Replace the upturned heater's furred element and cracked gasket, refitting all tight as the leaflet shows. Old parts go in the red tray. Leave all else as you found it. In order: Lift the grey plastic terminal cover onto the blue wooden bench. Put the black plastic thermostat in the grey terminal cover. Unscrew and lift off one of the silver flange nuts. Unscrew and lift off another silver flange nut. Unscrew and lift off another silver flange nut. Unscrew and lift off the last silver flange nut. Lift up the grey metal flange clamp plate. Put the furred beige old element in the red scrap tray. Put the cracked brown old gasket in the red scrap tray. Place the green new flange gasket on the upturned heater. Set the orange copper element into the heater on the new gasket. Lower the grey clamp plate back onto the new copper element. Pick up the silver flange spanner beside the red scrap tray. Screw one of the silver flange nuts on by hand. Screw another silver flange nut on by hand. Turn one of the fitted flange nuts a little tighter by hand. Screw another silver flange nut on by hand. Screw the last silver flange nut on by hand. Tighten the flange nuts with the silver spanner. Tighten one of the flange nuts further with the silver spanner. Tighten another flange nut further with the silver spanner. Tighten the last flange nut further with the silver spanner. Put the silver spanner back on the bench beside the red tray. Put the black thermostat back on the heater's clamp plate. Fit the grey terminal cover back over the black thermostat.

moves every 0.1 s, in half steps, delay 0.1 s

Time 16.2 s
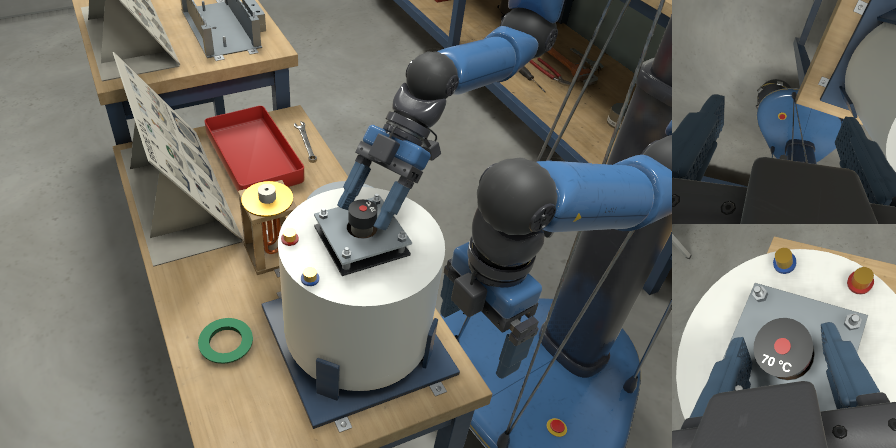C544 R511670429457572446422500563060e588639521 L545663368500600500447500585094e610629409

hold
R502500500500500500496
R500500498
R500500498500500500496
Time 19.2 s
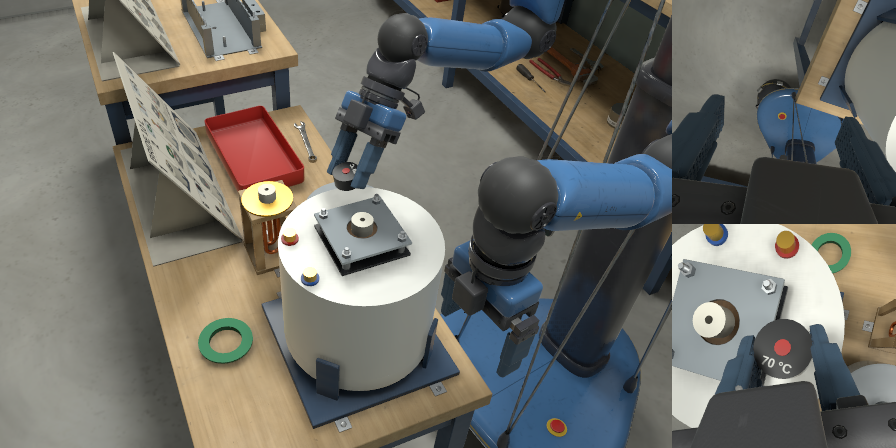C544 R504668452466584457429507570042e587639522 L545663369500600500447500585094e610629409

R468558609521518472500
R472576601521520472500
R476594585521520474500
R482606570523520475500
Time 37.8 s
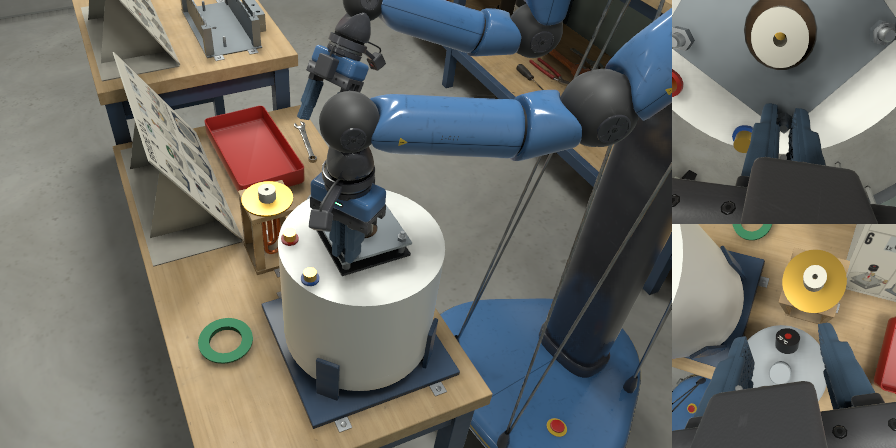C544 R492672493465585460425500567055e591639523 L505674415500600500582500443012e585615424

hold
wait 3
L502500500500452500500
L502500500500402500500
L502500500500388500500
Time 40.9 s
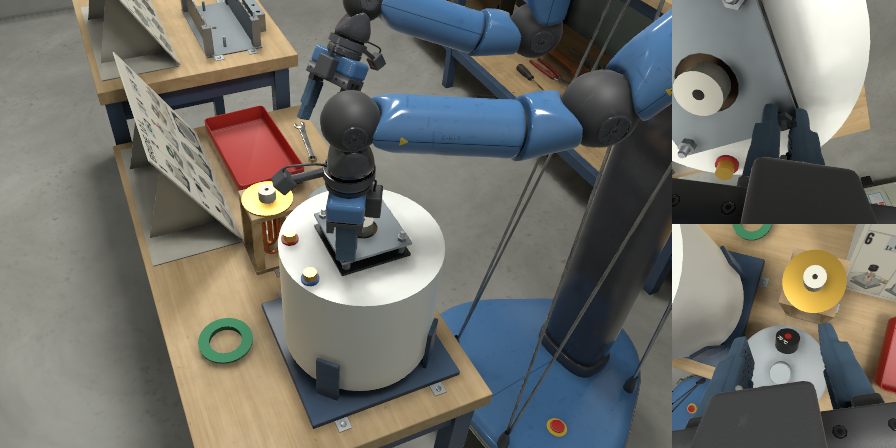C544 R492672493465585460425500567055e591639523 L505674415500600500491500400012e585616424

hold
L502500500500500500500
L500498500500508500500
L498498500500548500500
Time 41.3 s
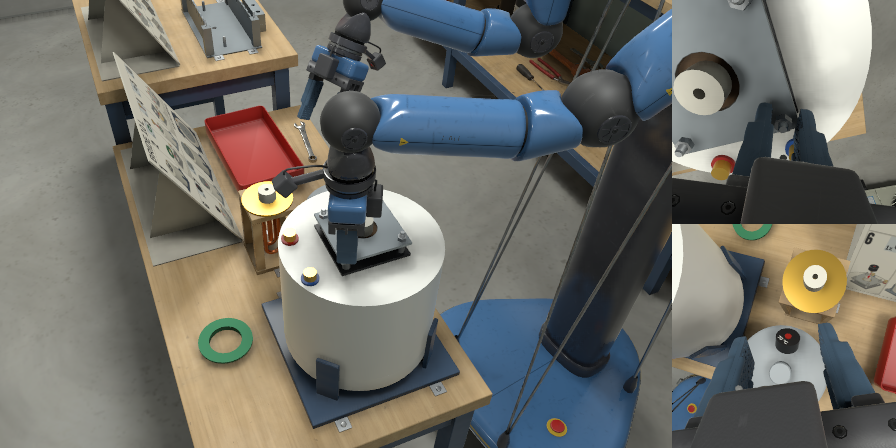C544 R492672493465585460425500567055e591639523 L506674415500600500493500400021e585616424

L498498500500592500500
L500500500500610500500
L500500500500612500500
L500498500502614500500
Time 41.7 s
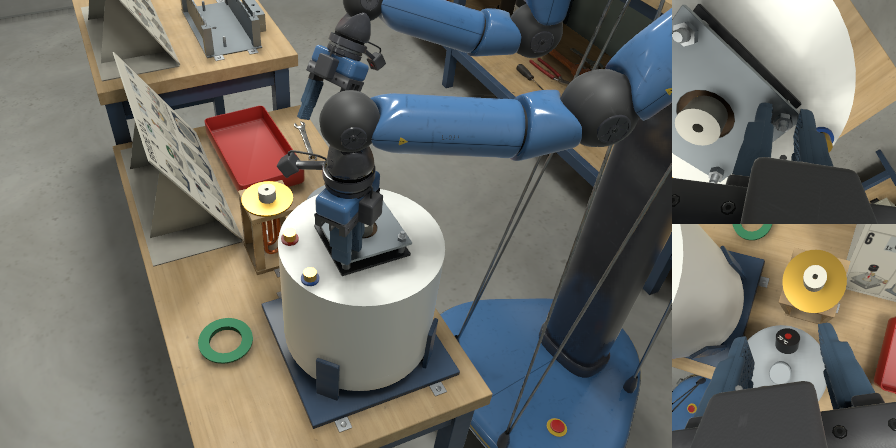C544 R492672493465585460425500567055e591639523 L506674415500600500439500421021e585615424

L500498500502612500500
L502500500500612500500
L502500500500612500500
L500500500500612500500
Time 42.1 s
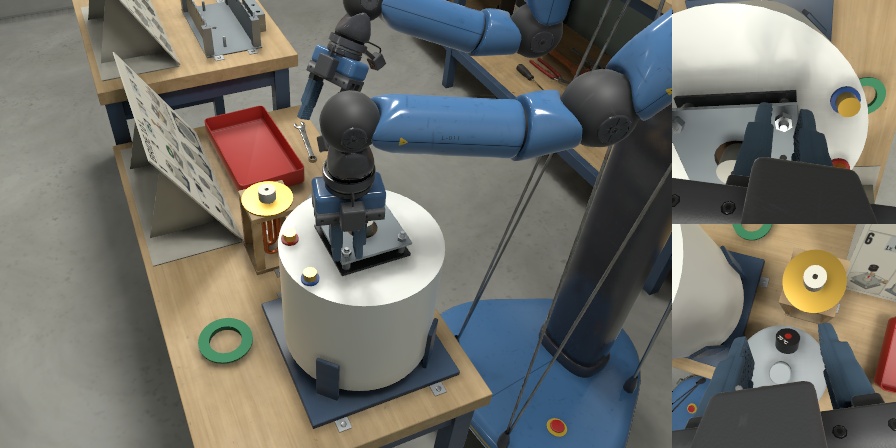C544 R492672493465585460425500567055e591639523 L506674415500600500400500496021e585615424

L500500500500614500500
L500498500500614500500
L500498500502612500500
L500500500502612500500
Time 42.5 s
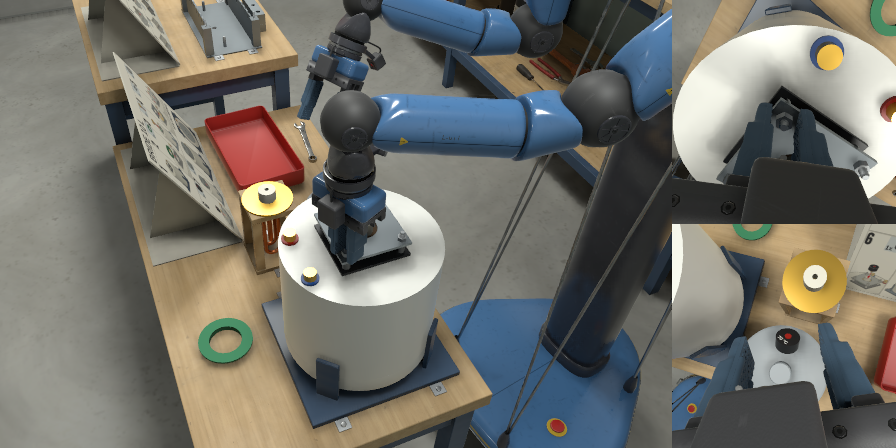C544 R492672493465585460425500567055e591639523 L506674415500600500433500574021e585616424

L500500500500612500500
L500500500500612500500
L502500500500614500500
L502498500500612500500
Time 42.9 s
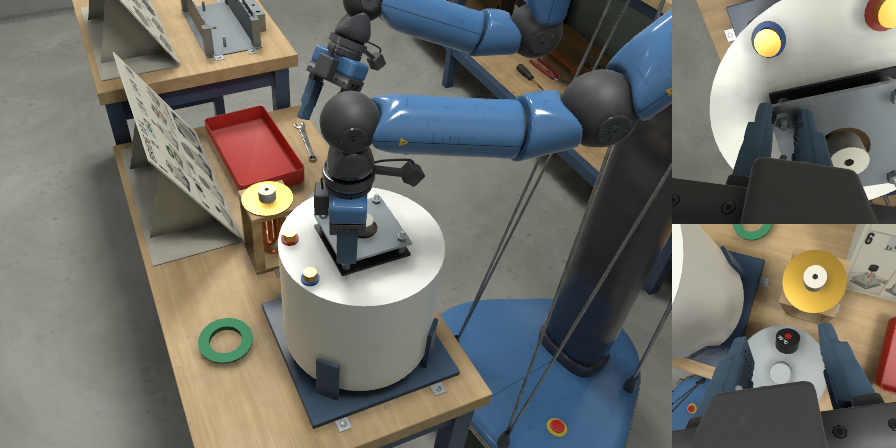C544 R492672493465585460425500567055e591639523 L506674415500600500513500599021e585615424

L500498500500612500500
L500500500500612500500
L500500500500612500500
L500500500500612500500
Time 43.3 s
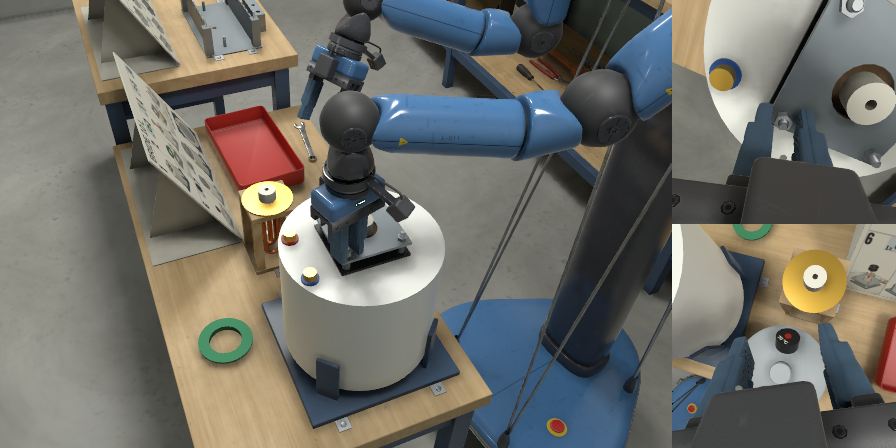C544 R492672493465585460425500567055e591639523 L506674415501600500584500554021e585615424

L500498500500614502500
L500498500500614502500
L502500500500604500479
L502500500500564500500
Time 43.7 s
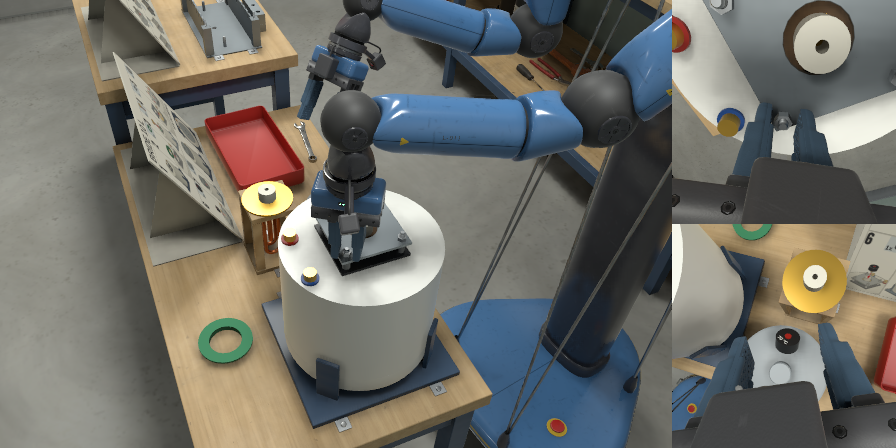C544 R492672493465585460425500567055e591639523 L506674415500600500595500470021e585616424

L500500500500524500500
hold
hold
hold
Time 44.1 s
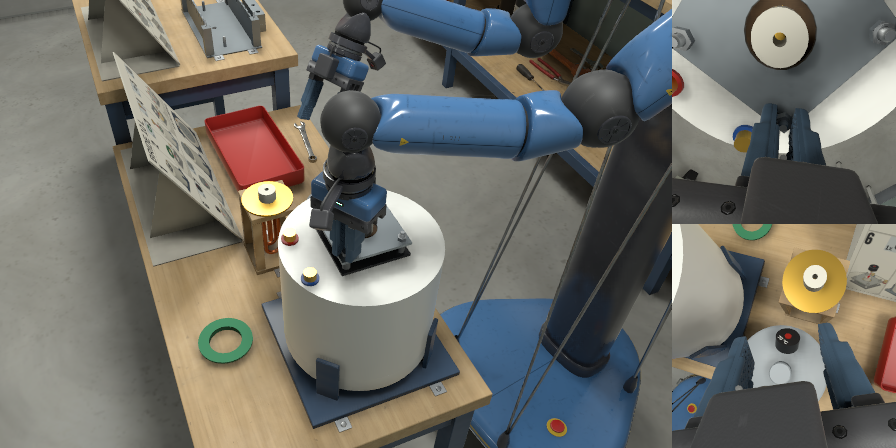C544 R492672493465585460425500567055e591639523 L505674415500600500582500443012e585616424

hold
hold
L502500500500452500500
L502498500500402500500
L502498500500388498500
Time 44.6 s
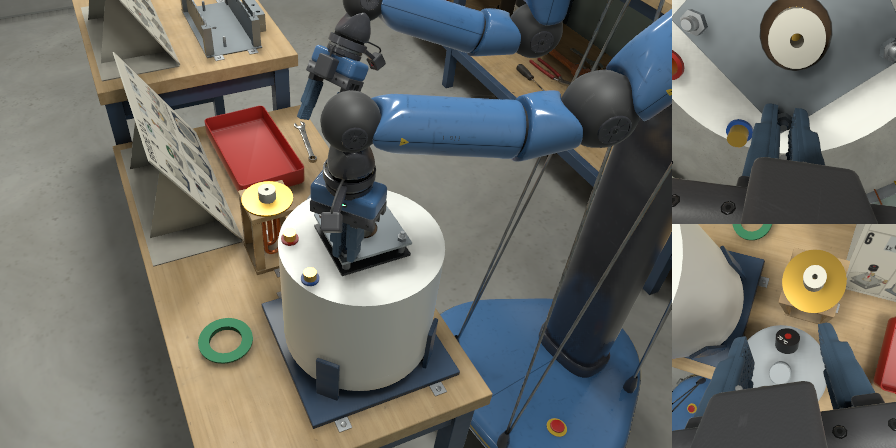C544 R492672493465585460425500567055e591639523 L505674415500600500594500467012e585616424

L502498500500388500500
L502498500500388500500
L502498500500386498500
L502498500500386500500
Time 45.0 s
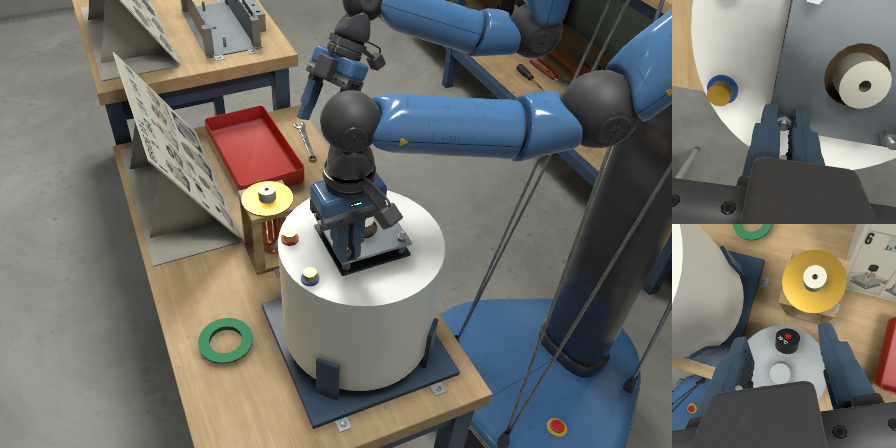C544 R492672493465585460425500567055e591639523 L505674415500600500586500551012e585616424

L502500500500388500500
L502498500500388500500
L502498500500388500500
L502498500500386500500
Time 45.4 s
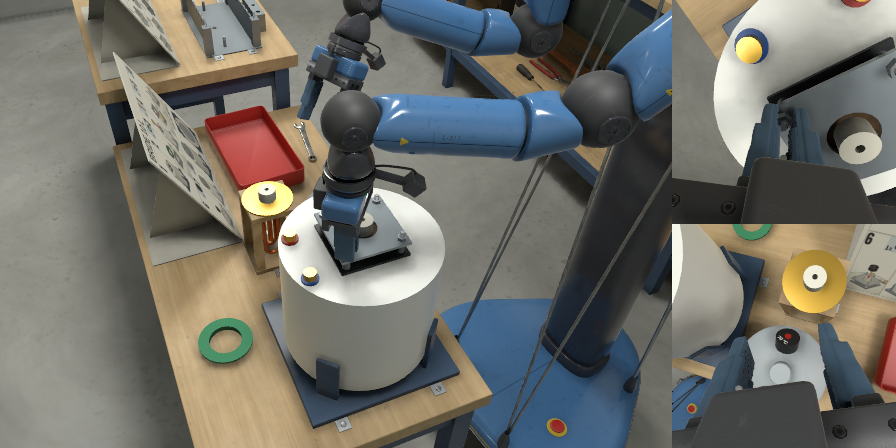C544 R492672493465585460425500567055e591639523 L505674415500600500517500599012e585616424

L502498500500386500500
L502498500500388500500
L502498500500388500500
L502498500500386500500
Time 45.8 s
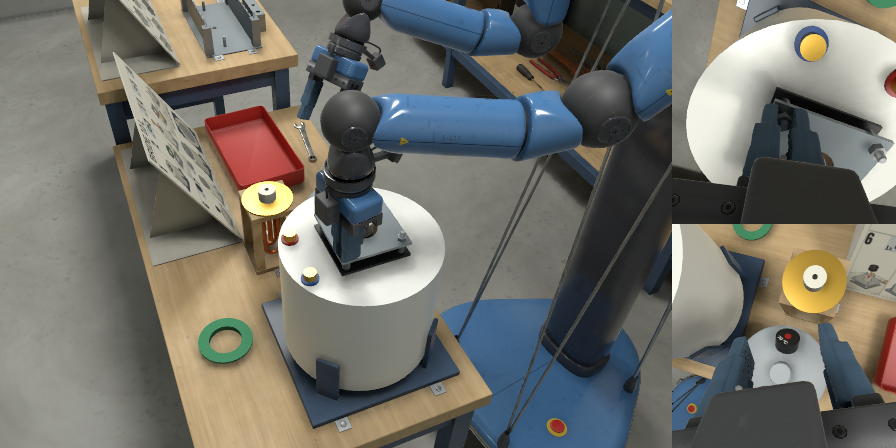C544 R492672493465585460425500567055e591639523 L505674415500600500435500576012e585616424

L502498500500388500500
L502498500500388500500
L502498500500386500500
L502498500500386500500
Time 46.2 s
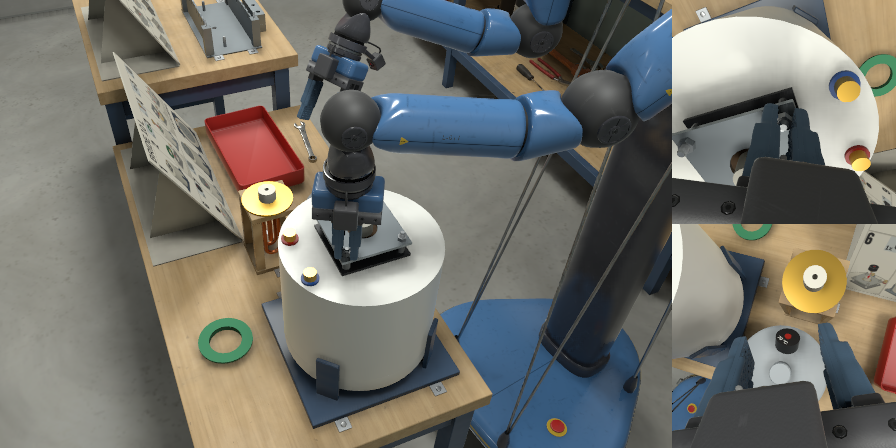C544 R492672493465585460425500567055e591639523 L505674415500600500400500499012e585616424

L502498500500386500500
L502498500500388500500
L502498500500388500500
L502498500500388500500
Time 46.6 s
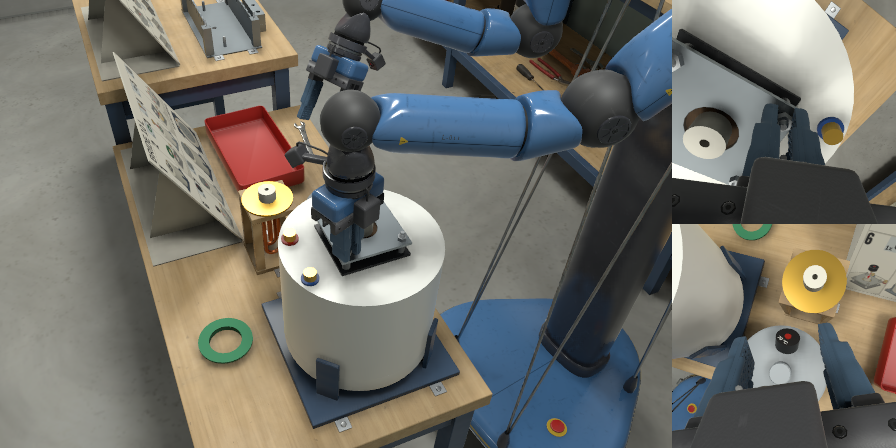C544 R492672493465585460425500567055e591639523 L505674415500600500436500423012e585616424

L502500500500396500500
L502500500500436500500
L502500500500478500510
L502500500500496500509
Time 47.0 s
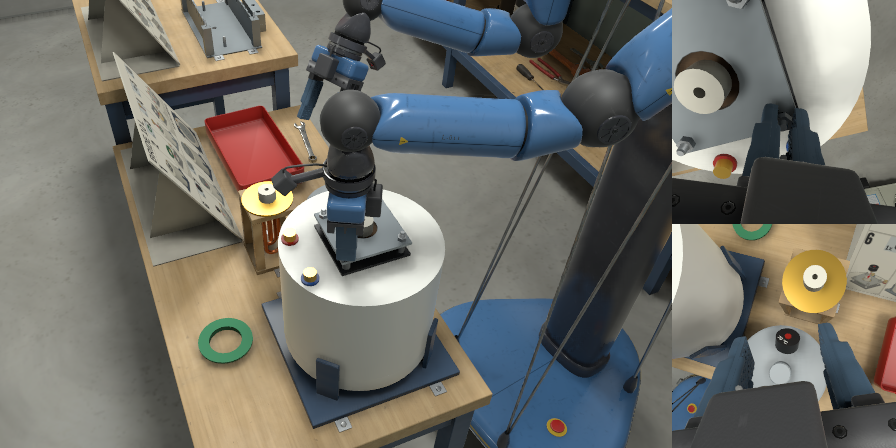C544 R492672493465585460425500567055e591639523 L505674415500600500492500400012e585616424

hold
hold
hold
hold
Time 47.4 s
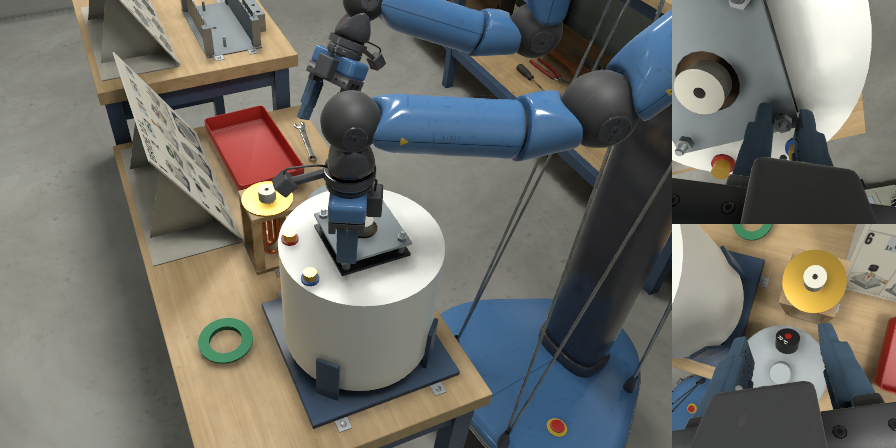C544 R492672493465585460425500567055e591639523 L506674415500600500493500400021e585616424

L500498500500508500500
L500498500500548500500
L498498500500592500500
L500500500500610500500
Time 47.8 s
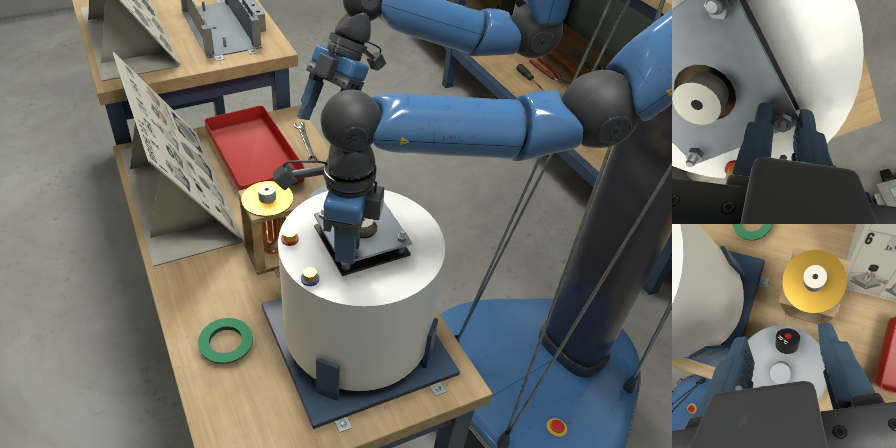C544 R492672493465585460425500567055e591639523 L506674415500600500467500405021e585616424

L500500500500612500500
L500500500500612500500
L500498500500614500500
L502498500502614500500
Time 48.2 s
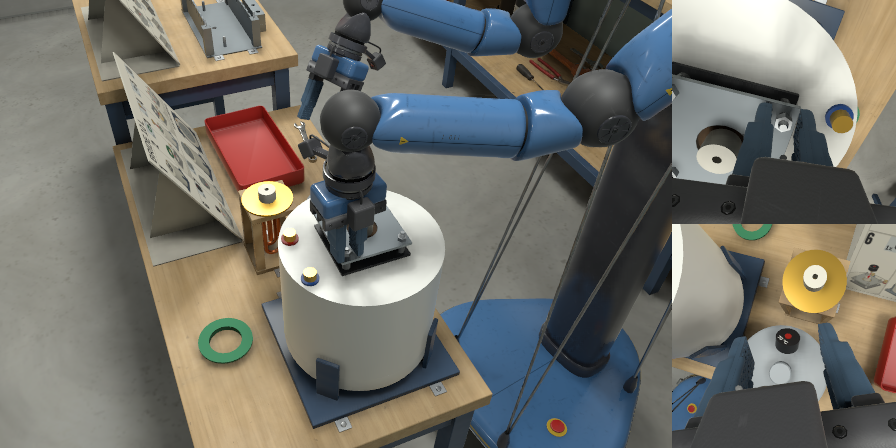C544 R492672493465585460425500567055e591639523 L506674415500600500407500464021e585616424

L502500500502612500500
L500500500500612500500
L500500500500612500500
L500500500500612500500
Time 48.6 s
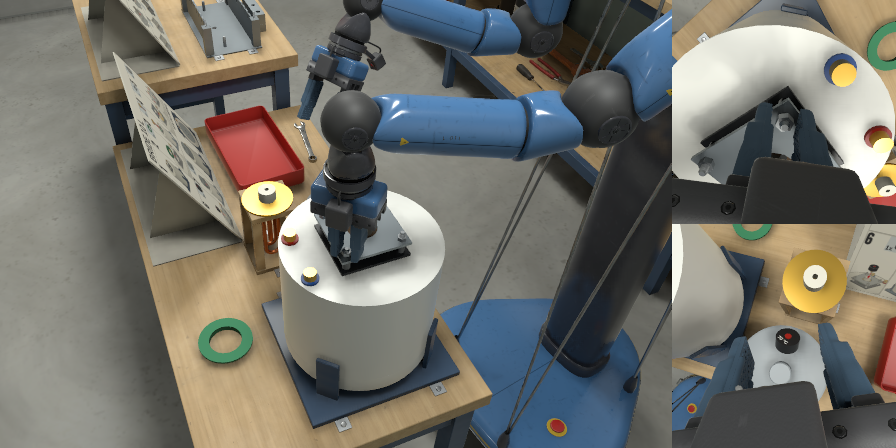C544 R492672493465585460425500567055e591639523 L506674415500600500412500548021e585616424

L500500500500612500500
L500498500500614500500
L500498500500614500500
L500500500500612500500
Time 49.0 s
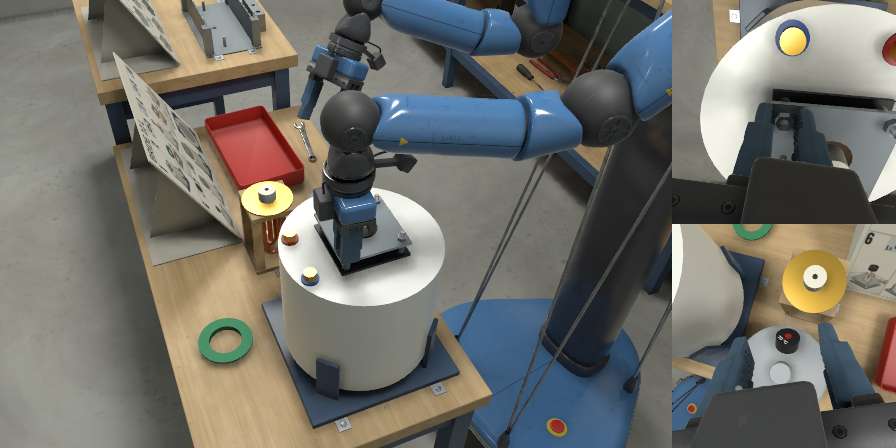C544 R492672493465585460425500567055e591639523 L506673415500600500480500598021e585615424

L500500500500612500500
L500498500500612500500
L502498500500614500500
L502500500500612500500
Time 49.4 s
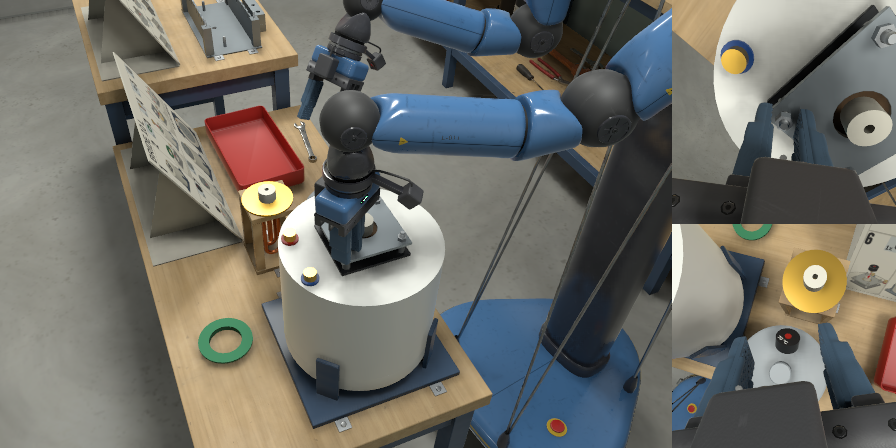C544 R492672493465585460425500567055e591639523 L506673415500600500562500578021e585615424

L500500500500612500500
L500500502500614500500
L500500502500614500500
L500500500500612500500
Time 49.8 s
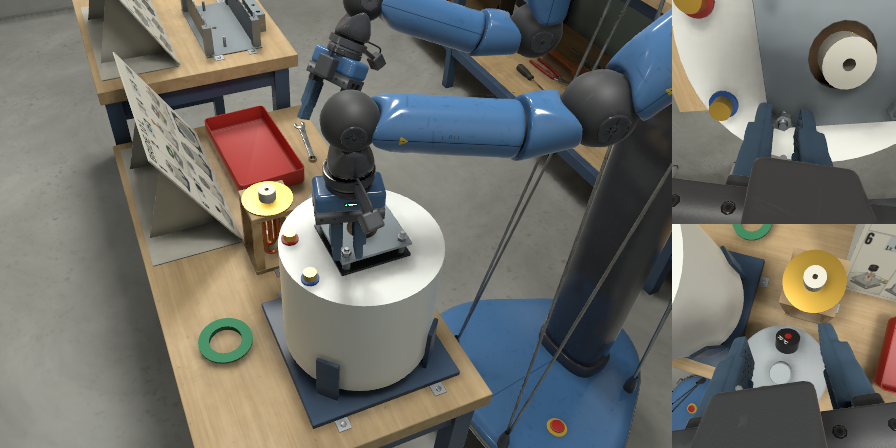C544 R492672493465585460425500567055e591639523 L506674415500600500600500502021e585615424

L500498500500604500479
L500498500500566500500
L502500500500524500500
hold
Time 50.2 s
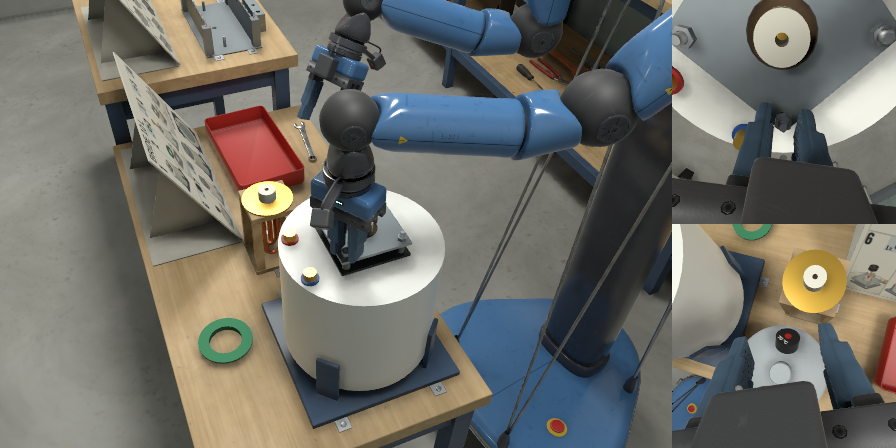C544 R492672493465585460425500567055e591639523 L506673415500600500583499444019e585615424

hold
hold
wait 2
L500500498500454500500
L500500498500408500500
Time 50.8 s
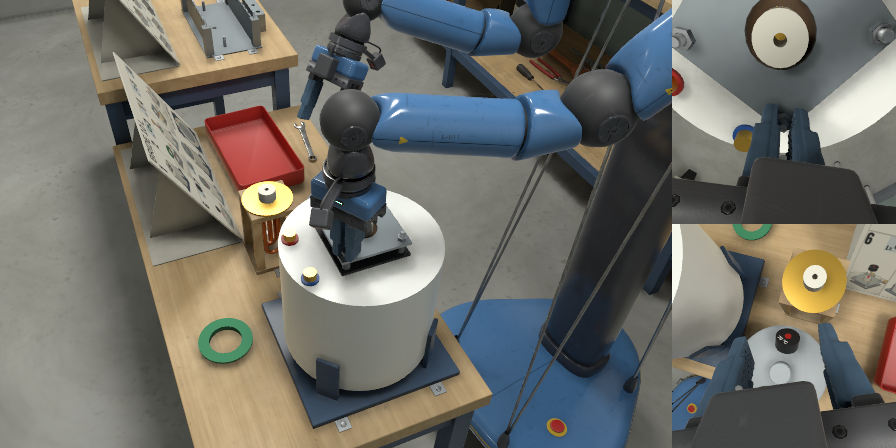C544 R492672493465585460425500567055e591639523 L506674415500600500585500448012e585615424

L502500498500394500500
L502500498500392500500
L502500498500392500500
L502500500500392500500
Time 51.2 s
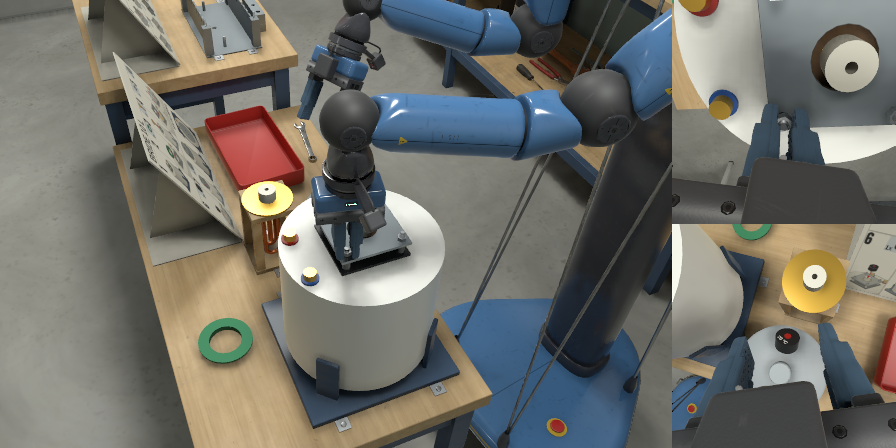C544 R492672493465585460425500567055e591639523 L505673415500600500596500527012e585615424

L502500500500390500500
L502500498498392500500
L502500498498392500500
L502500500500392500500
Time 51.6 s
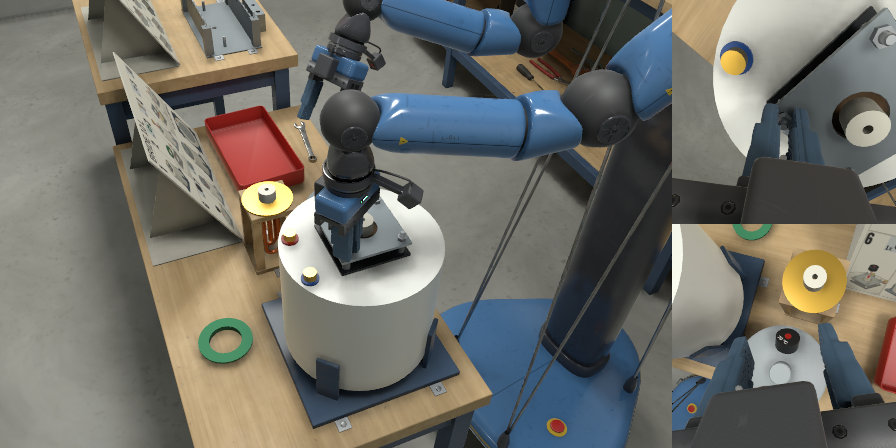C544 R492672493465585460425500567055e591639523 L505673415500600500545500590012e585615424

L502500500500392500500
L502500500500392498500
L502500500500392498500
L502500500500392500500
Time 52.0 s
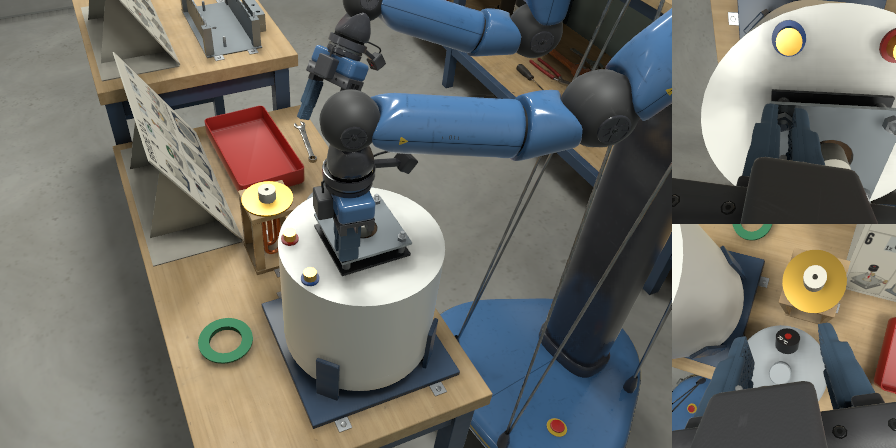C544 R492672493465585460425500567055e591639523 L505673415500600500463500593012e585615424

L502500500500392500500
L502500500500392498500
L502500500500392500500
L502500500500392500500
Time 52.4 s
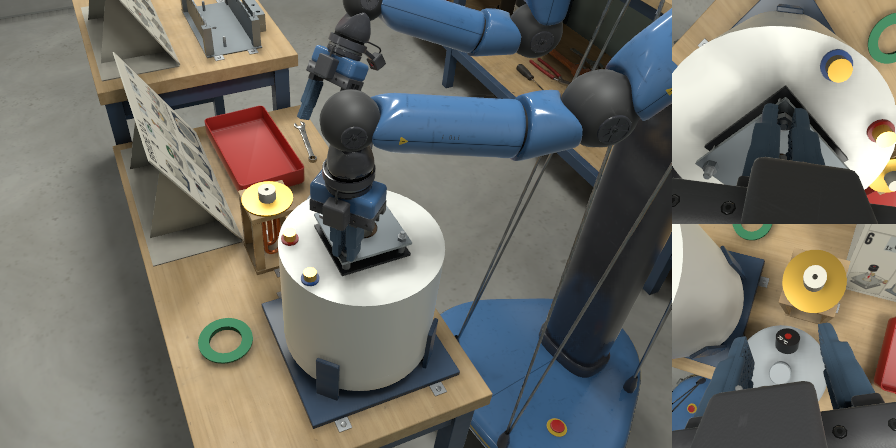C544 R492672493465585460425500567055e591639523 L505673415500600500406500535012e585615424

L502500500500392498500
L502500500500392500500
L500500500500392500500
L500498500500400500500
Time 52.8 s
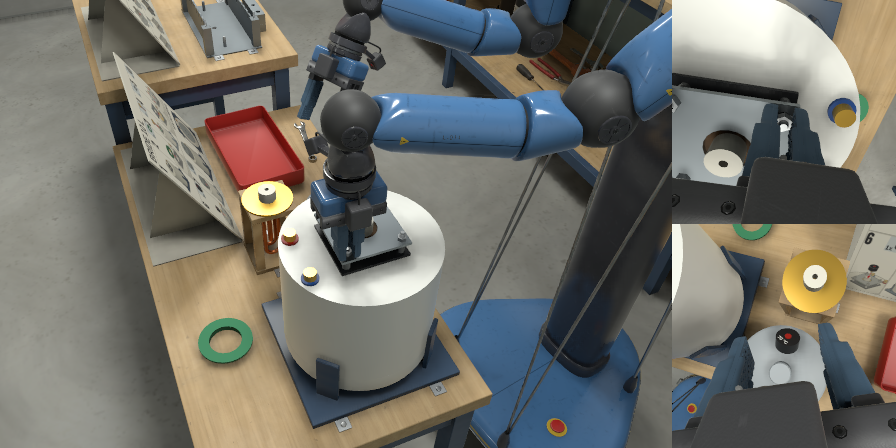C544 R492672493465585460425500567055e591639523 L506673415500600500411500454012e585616424

L500496500500438500500
L500492500
hold
L500498500500500500500
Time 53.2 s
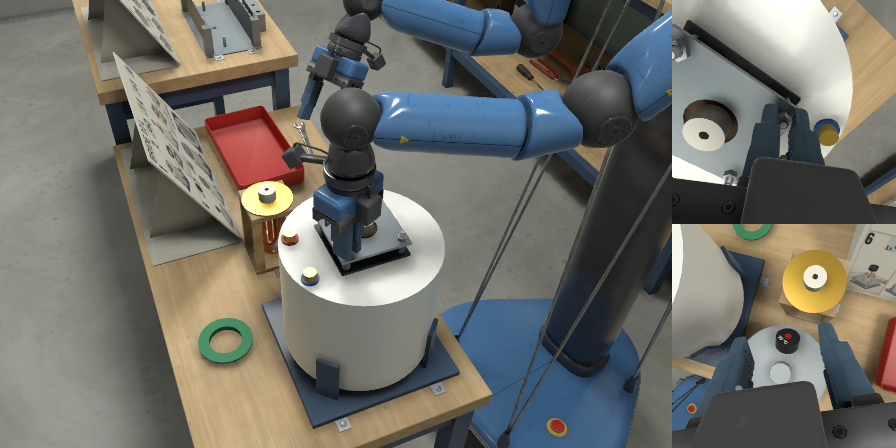C544 R492672493465585460425500567055e591639523 L506672415500600500435500424012e585616424

hold
L500498500
L500496500
L502488498
L504478496500506500500
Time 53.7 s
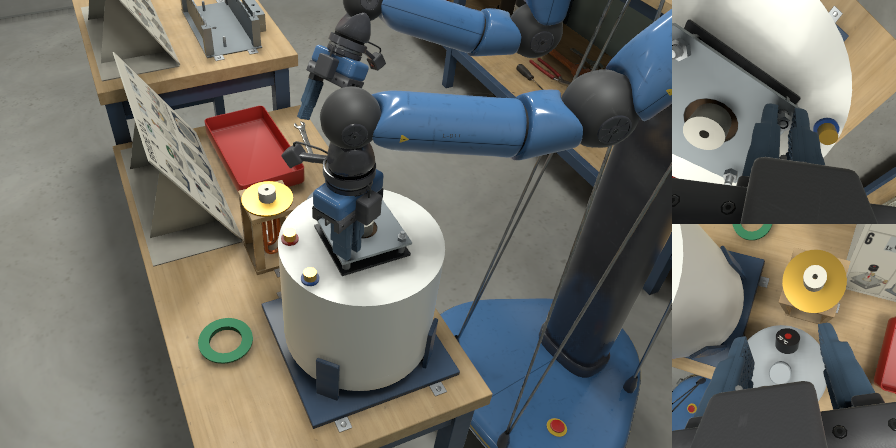C544 R492672493465585460425500567055e591639523 L506672415500600500435500424012e585615424

L510484492500540500500
L514496488500576500500
L516502486500594500500
L516504484500600500500
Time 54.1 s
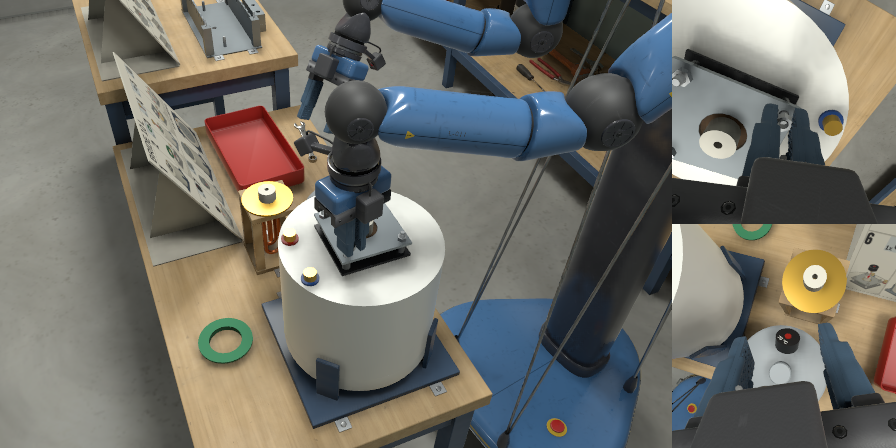C544 R492672493465585460425500567055e591639523 L507669413500600500415500448012e587617423

L516508482500602500500
L514512484500602500500
L514514486500602500500
L512514488500600500500
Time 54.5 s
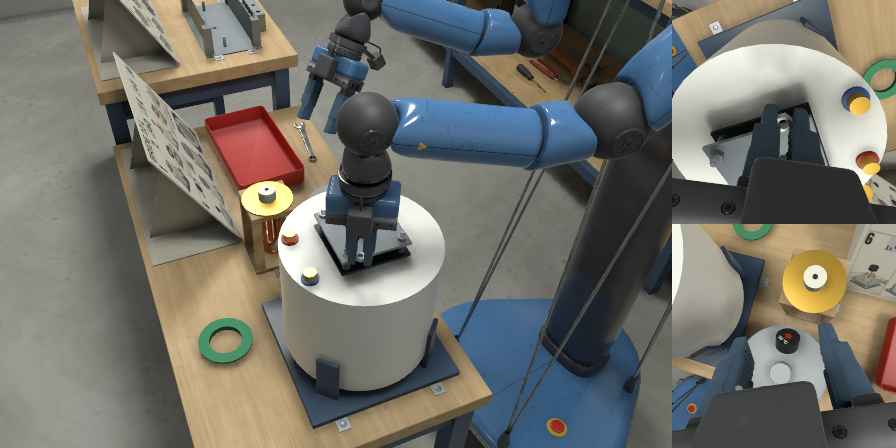C544 R492672493465585460425500567055e591639523 L511671409500600500403500523012e589619422

L512516488500602500500
L512516488500602500500
L510516490500602500500
L510516492500600500500
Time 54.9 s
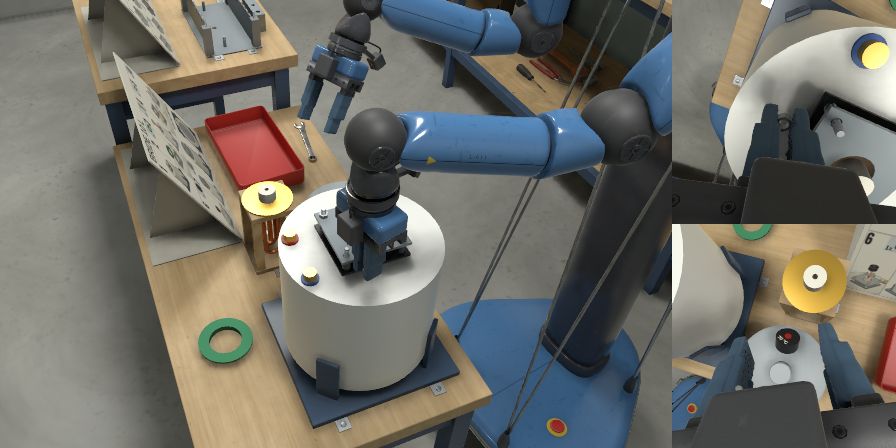C544 R492672493465585460425500567055e591639523 L513675406500600500447500585012e592621421

L510518492500586500500
L508518492500564500500
L506522494498536500500
L504524498
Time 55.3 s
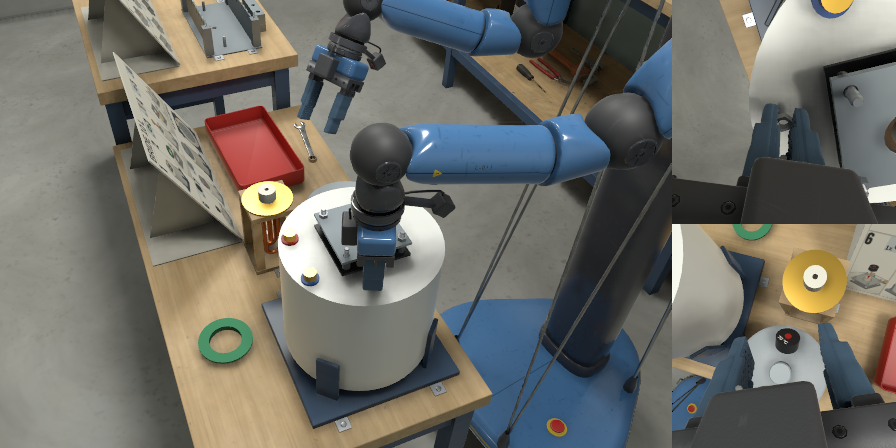C544 R492672493465585460425500567055e591639523 L515679404501600500509500600012e593622420

L500514500500502502500
hold
hold
L500500500500500500510
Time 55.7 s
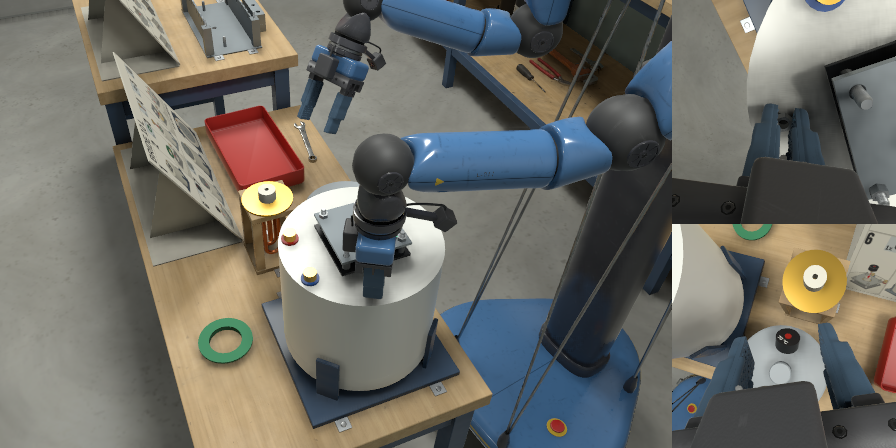C544 R492672493465585460425500567055e591639523 L516682404500600500515500599012e594622420

hold
hold
hold
L500496500
L500478504
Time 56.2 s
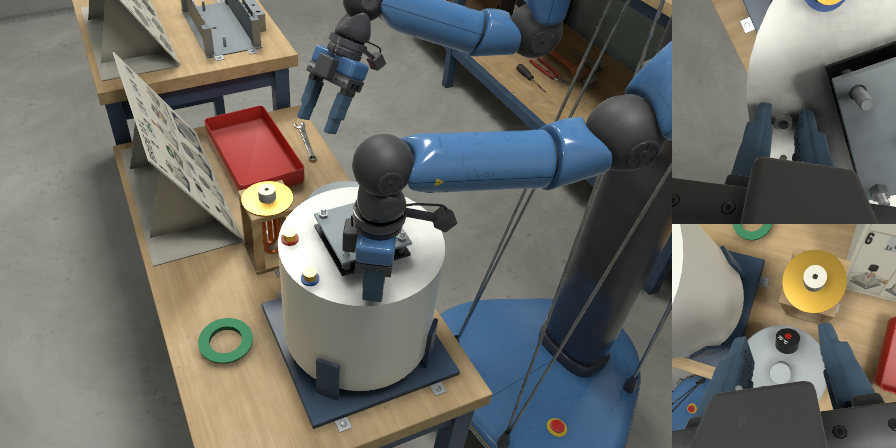C544 R492672493465585460425500567055e591639523 L515682404500600500515500599022e594622420

L502460512500508500500
L502456522500546500500
L503460532500586498503
L503462548500602498500
